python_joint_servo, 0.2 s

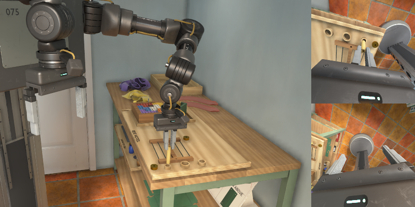R joints 113 18 -98 135 -74 15 -152, 367 -122 347, 0 0 -100, 0 -100 0, 110. L joints 80 48 -111 119 -67 -20 118, 396 317 109, 1 1 -100, -64 -76 -1, 13. Torso joints 840. Base. Camera 858 -491 593, -52 79 -33, 83 56 3
right.servo_j([1.971, 0.322, -1.710, 2.364, -1.290, 0.259, -2.660])
right.gripper.move(0.110)
left.servo_j([1.394, 0.843, -1.944, 2.071, -1.174, -0.350, 2.052])
left.gripper.move(0.013)
torso.move(0.840)
base.move(0.000, 0.000, 0.000)

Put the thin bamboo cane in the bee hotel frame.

right.servo_j([1.972, 0.318, -1.709, 2.364, -1.290, 0.260, -2.655])
left.servo_j([1.443, 0.989, -1.930, 2.135, -1.207, -0.313, 2.075])
left.gripper.move(0.000)
